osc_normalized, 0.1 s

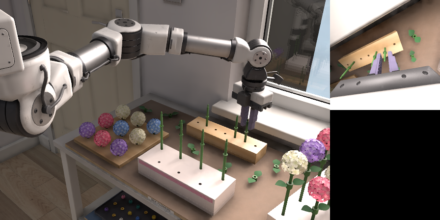R 858 -30 868, 0 1 -100, 0 -100 -1, 18. Base. Camera 120 -595 1408, 53 70 -48, 80 -60 0

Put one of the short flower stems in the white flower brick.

[0.000, 0.001, -0.025, 0.000, 0.000, 0.000, 0.67, 0.000, 0.000, 0.000]
